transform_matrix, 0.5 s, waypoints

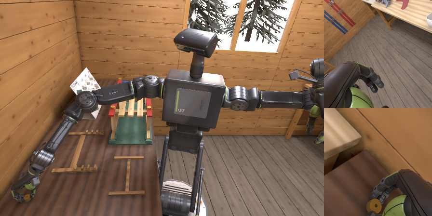R 489 -665 19, -1 0 -100, 47 -88 0, 19, tips 15 29 124, 24 63 125, 6 63 125, -10 42 57, -22 42 51. L 364 400 481, 1 1 -100, -99 -17 -1, 33, tips 16 -23 124, 24 -71 126, 7 -71 125, -10 -40 66, -21 -39 60. Base. Camera 963 -28 831, -87 -12 -48, -17 98 7
right matrix: 0.884 0.468 -0.007 0.489 0.468 -0.884 -0.001 -0.665 -0.007 -0.003 -1.000 0.019; gripper: 0.019; thumb: 0.015 0.029 0.124; index: 0.024 0.063 0.125; middle: 0.006 0.063 0.125; ring: -0.010 0.042 0.057; little: -0.022 0.042 0.051
left matrix: 0.167 -0.986 0.008 0.364 -0.986 -0.167 0.006 0.400 -0.005 -0.009 -1.000 0.481; gripper: 0.033; thumb: 0.016 -0.023 0.124; index: 0.024 -0.071 0.126; middle: 0.007 -0.071 0.125; ring: -0.010 -0.040 0.066; little: -0.021 -0.039 0.060
base: 0.000 0.000 0.000

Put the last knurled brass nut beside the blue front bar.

right matrix: 0.884 0.468 -0.007 0.489 0.468 -0.884 -0.001 -0.665 -0.007 -0.003 -1.000 0.095; gripper: 0.005; thumb: 0.016 0.039 0.122; index: 0.023 0.058 0.123; middle: 0.006 0.058 0.123; ring: -0.010 0.043 0.056; little: -0.021 0.041 0.051
left matrix: 0.167 -0.986 0.008 0.363 -0.986 -0.167 0.006 0.400 -0.004 -0.009 -1.000 0.481; thumb: 0.016 -0.023 0.125; index: 0.024 -0.071 0.125; middle: 0.006 -0.071 0.126; ring: -0.010 -0.041 0.065; little: -0.021 -0.039 0.059
